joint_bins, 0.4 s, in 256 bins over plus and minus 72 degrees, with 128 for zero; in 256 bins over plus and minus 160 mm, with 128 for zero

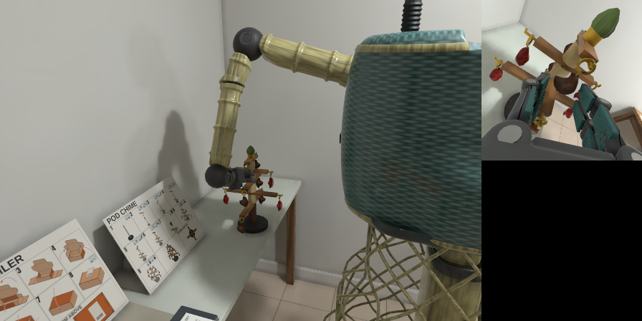R joints 111 -5 27 106 106 92 157, 599 -166 269, -4 -92 -40, -93 -11 35, 50. Torso joints 812. Base. Camera 49 1016 803, 41 -85 -33, -91 -42 -4

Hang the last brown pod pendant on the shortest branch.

131 122 136 123 136 133 125 114 128 128 128 128
